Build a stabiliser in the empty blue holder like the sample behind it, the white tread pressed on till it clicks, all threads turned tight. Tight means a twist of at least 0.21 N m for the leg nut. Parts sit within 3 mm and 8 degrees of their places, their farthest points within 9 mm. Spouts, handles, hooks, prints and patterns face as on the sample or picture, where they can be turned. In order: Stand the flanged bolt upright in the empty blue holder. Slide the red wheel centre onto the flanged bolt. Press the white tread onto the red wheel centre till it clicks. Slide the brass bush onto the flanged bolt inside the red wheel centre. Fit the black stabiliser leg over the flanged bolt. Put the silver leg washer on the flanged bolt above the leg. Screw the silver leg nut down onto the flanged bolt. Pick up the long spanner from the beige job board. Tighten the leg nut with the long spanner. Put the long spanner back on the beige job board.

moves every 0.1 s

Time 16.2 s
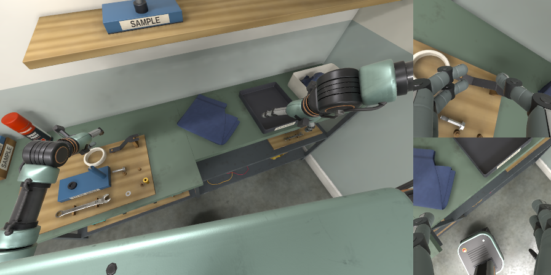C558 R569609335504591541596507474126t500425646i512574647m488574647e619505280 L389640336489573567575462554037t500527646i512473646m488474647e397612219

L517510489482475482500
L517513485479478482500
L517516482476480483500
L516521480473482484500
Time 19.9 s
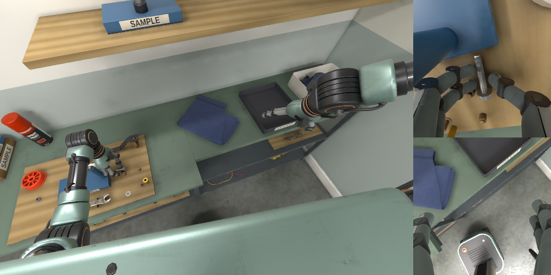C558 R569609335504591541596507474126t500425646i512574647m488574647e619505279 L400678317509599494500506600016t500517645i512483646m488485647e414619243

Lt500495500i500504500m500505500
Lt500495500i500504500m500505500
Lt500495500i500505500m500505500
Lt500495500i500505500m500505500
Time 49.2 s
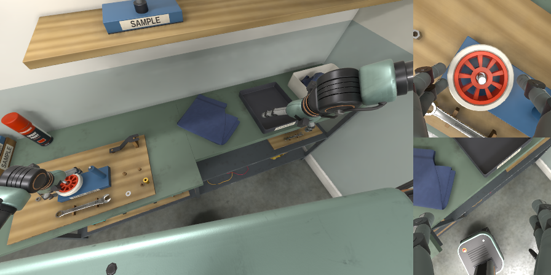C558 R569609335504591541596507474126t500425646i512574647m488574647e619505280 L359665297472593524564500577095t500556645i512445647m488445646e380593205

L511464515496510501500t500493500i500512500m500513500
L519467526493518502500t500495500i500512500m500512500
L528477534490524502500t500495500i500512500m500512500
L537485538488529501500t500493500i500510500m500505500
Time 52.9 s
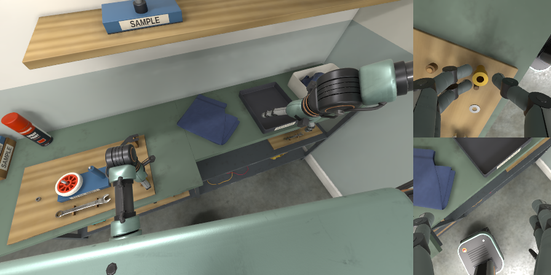C558 R569609335504591541596507474126t500425646i512574647m488574647e619505279 L436673303500600500563500422025t500522645i512479646m488479646e452626226

Lt500495500i500504500m500504500
Lt500496500i500504500m500504500
Lt500495500i500504500m500504500
Lt500495500i500504500m500504500
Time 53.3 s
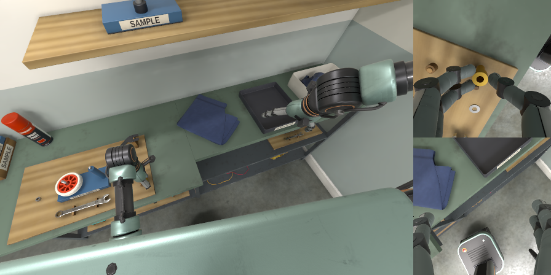C558 R569609335504591541596507474126t500425646i512574647m488574647e619505279 L436673303500600500563500422016t500516645i512484646m488484646e452626226

Lt500501500i500504500m500504500
Lt500498499i500501500m500501500
Lt500494498i500503499m500503499
Lt500490496i500504498m500504498
Li500505498m500505498
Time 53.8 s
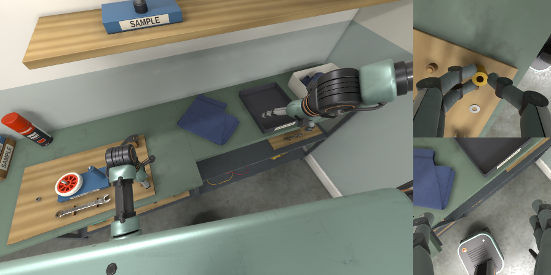C558 R569609335504591541596507474126t500425646i512574647m488574647e619505279 L436673303500600500563500422013t500515645i512485647m488485646e452626226

Lt500491497i500507498m500507498
hold
hold
Lt500492497i500507497
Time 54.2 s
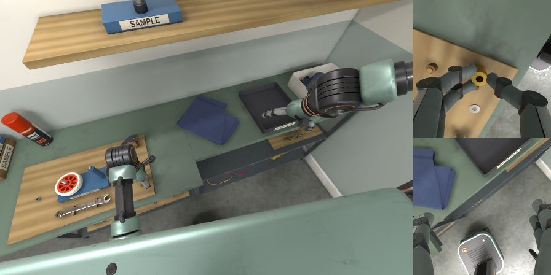C558 R569609335504591541596507474126t500425646i512574647m488574647e619505280 L436673303500600500563500422012t500514645i512485647m488485647e452626226

hold
hold
hold
L499492500
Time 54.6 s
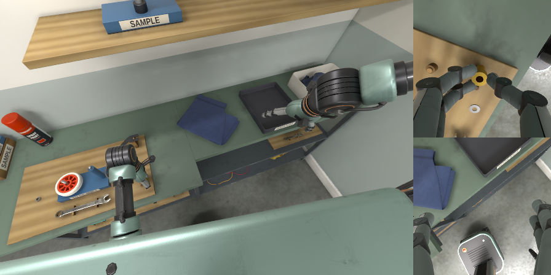C558 R569609335504591541596507474126t500425646i512574647m488574647e619505279 L436673303500600500563500422012t500514645i512485646m488485647e452626226

L497485502
L488481511
L478481521
L467480528
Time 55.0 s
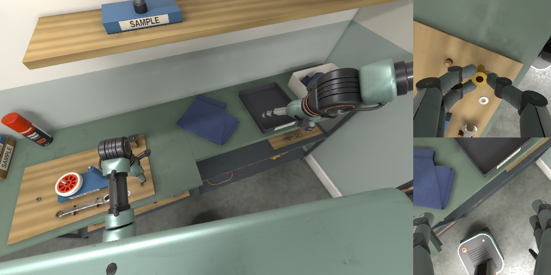C558 R569609335504591541596507474126t500425646i512574647m488574647e619505280 L432667306500600500563500422012t500514645i512485646m488485647e446626232

L459478531500499500500
L453476530
L450476525
L448476516
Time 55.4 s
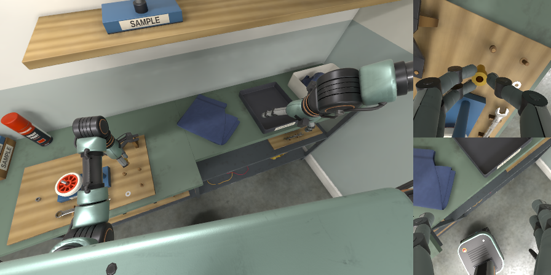C558 R569609335504591541596507474126t500425646i512574647m488574647e619505279 L412657320500600500563500423012t500514645i512485646m488485647e425622245

L446476509500499500500
L446477501
L445477494
L446479484501500500500
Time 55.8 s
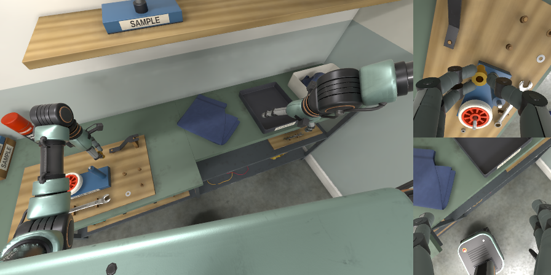C558 R569609335504591541596507474126t500425646i512574647m488574647e619505279 L389647321500600499564500423012t500514645i512485646m488485647e403613247

L448481476
L452484468
L455488463500499500500
L461495460
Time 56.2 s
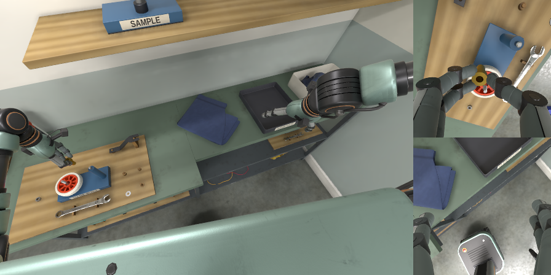C558 R569609335504591541596507474126t500425646i512574647m488574647e620505279 L370641311500600500564500423012t500514645i512485646m488485647e383599232

L470500463
L480506472
L489510482
L496507491
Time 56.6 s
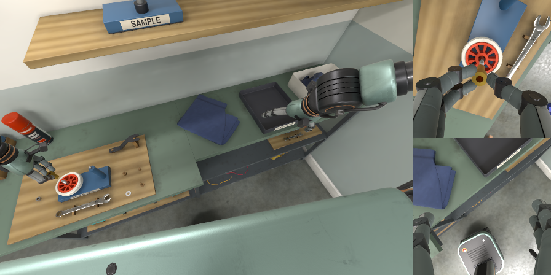C558 R569609335504591541596507474126t500425646i512574647m488574647e620505280 L359643297500600500565500424012t500514645i512485646m488485647e373586219

hold
L501499499
hold
hold
hold
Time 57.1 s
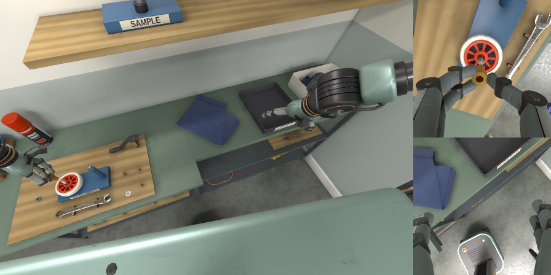C558 R569609335504591541596507474126t500425646i512574647m488574647e619505279 L358644296500600500565500424012t500514645i512485646m488485647e373585218

hold
L502499499
hold
L501499498
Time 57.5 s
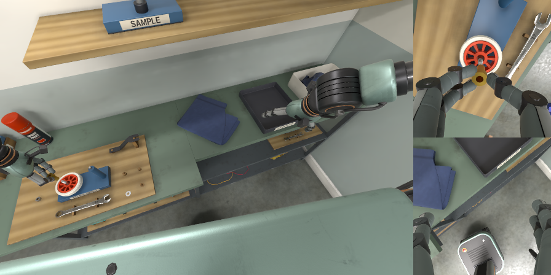C558 R569609335504591541596507474126t500425646i512574647m488574647e619505279 L358644296500600500565500424012t500514645i512485646m488485647e373585218

hold
hold
L500506499
L499514500
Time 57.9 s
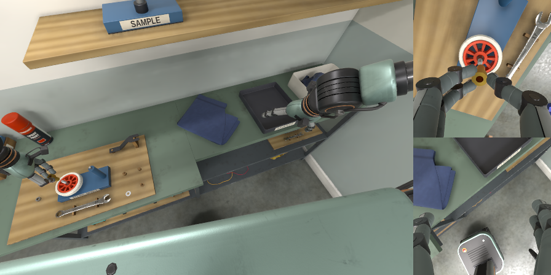C558 R569609335504591541596507474126t500425646i512574647m488574647e619505280 L358645296500600500565500424012t500514645i512485646m488485647e373586218

L500516500
L500514499
L500513499
L501515499
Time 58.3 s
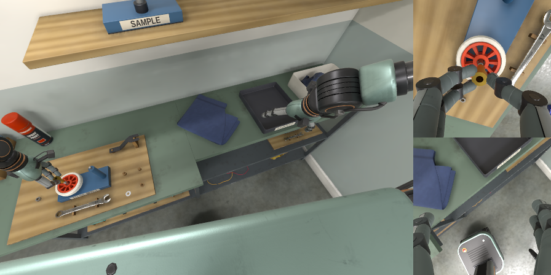C558 R569609335504591541596507474126t500425646i512574647m488574647e619505279 L358653296500600500565500424012t500514645i512485646m488485647e376591219

L501516499
L501517498t500493497i500506498m500507497
L501516499
L500514499
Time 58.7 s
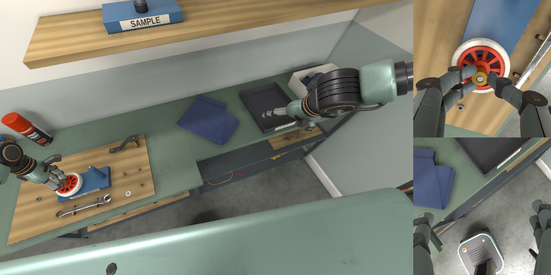C558 R569609335504591541596507474126t500425646i512574647m488574647e619505279 L358660296500600500565500424012t500514645i512485646m488486646e380596220

L500511499
L500509499
L501505499t500495498i500504499m500504498
L500501499
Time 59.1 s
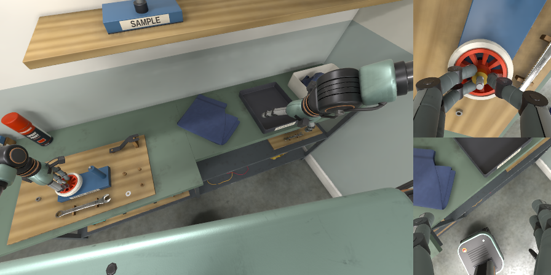C558 R569609335504591541596507474126t500425646i512574647m488574647e619505279 L358664296500600500565500424012t500515645i512485646m488486646e382598220

hold
hold
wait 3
L500498500
hold
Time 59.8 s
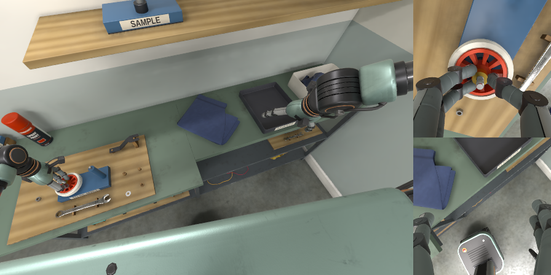C558 R569609335504591541596507474126t500425646i512574647m488574647e619505279 L358664296500600500565500424012t500515645i512485646m488486646e382598221

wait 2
Lt500497499i500502499m500502499
Lt500499500i500501500m500501500
Lt500502500i500498500m500499500
Lt500503500i500497500m500497500
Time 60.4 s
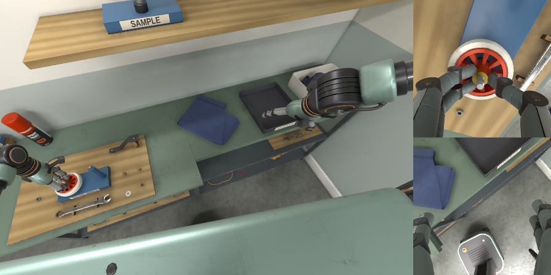C558 R569609335504591541596507474126t500425646i512574647m488574647e619505279 L358664296500600500565500424015t500516646i512484647m488485646e382599221

Lt500504500i500496500m500496500
Lt500505500i500495500m500495500
Li500497500m500497500
hold
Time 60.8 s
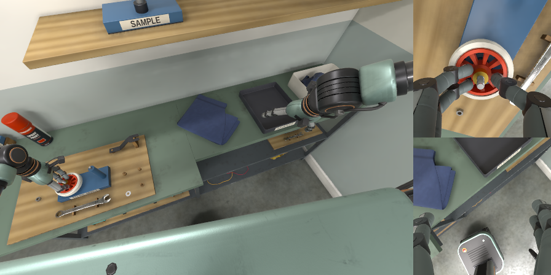C558 R569609335504591541596507474126t500425646i512574647m488574647e619505279 L358664296500600500565500424024t500521646i512480647m488480646e382599221

hold
hold
Lm500499501
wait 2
L500488499t500505500i500495500m500495500
L501477503500500499500
L502472517502501495500
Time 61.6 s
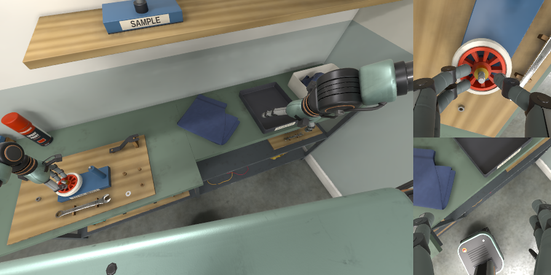C558 R569609335504591541596507474126t500425646i512574647m488574647e619505279 L358659297501600500565500424032t500525646i512476647m488476647e380596221

L504476532504502490500i500498500
L510484546506504485500
L517494553508506483500
L524500553510507482500
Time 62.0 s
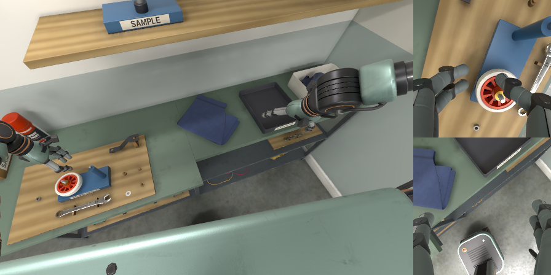C558 R569609335504591541596507474126t500425646i512574647m488574647e619505280 L361652313518598507561494421036t500527646i512474647m488474647e384599239

L530503549511509482500
L537506544513510481500
L541509538513511482500
L543512533513511484500
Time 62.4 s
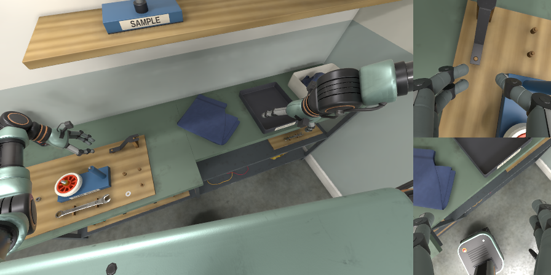C558 R569609335504591541596507474126t500425646i512574647m488574647e620505279 L378655336549585519545494411036t500527646i512474647m488474647e392598258

L541513526512509486500
L532513516508506491500
L522511508505503496500
L511506502
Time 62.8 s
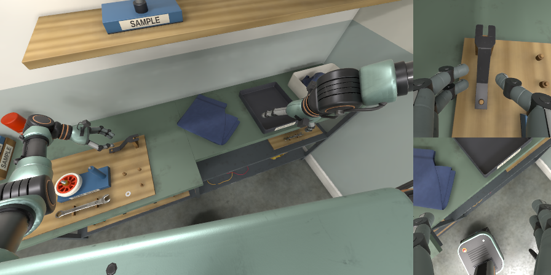C558 R569609335504591541596507474126t500425646i512574647m488574647e619505279 L392661344563574523535500406036t500527646i512474647m488474647e398598266

hold
hold
hold
hold
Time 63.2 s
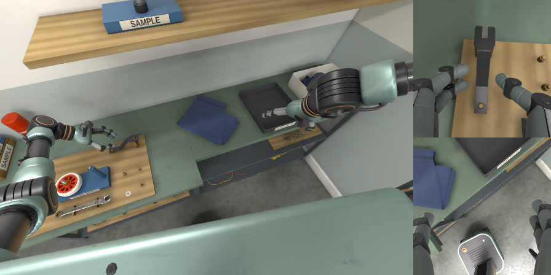C558 R569609335504591541596507474126t500425646i512574647m488574647e620505279 L393661345562574524535500407036t500527646i512474647m488474647e398598266

hold
L506506500
L512512501
L516516503
